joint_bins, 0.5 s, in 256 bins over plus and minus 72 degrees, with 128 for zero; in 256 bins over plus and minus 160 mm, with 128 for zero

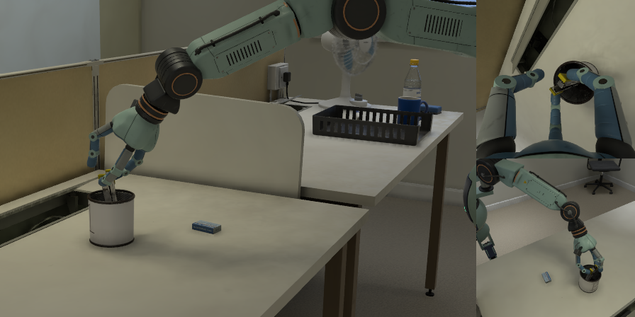R joints -34 68 42 -33 34 -134, 710 411 140, 60 9 -80, -79 -12 -60, 42, tips 0 -29 146, 25 15 146, -25 15 146. Torso joints 291. Camera -117 1604 511, 40 -89 -23, -91 -42 2

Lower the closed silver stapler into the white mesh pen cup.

128 133 125 126 126 130 71 128 128 128 129 128 128 128 129 128 128
